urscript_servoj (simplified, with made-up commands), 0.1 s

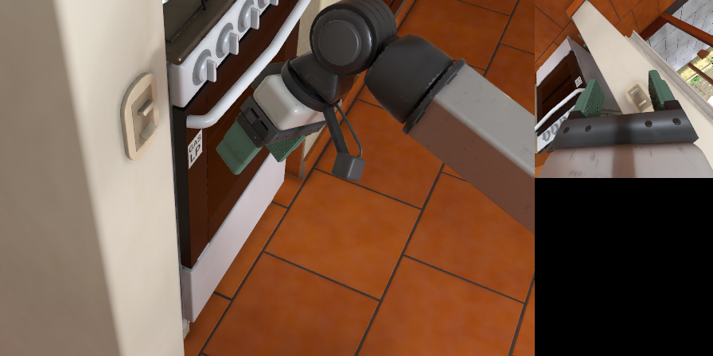R joints 11 105 225 290 21 -83 13, 1015 -141 1042, 42 29 -86, 28 86 43, 70. Camera 763 423 1693, 25 -61 -75, -90 -43 5
servoj([0.1916, 1.8397, 0.225, 0.290, 0.3723, -1.4518, 0.2264])
rq_move(65)

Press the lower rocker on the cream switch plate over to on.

servoj([0.1999, 1.8213, 0.220, 0.285, 0.4526, -1.3078, 0.3009])
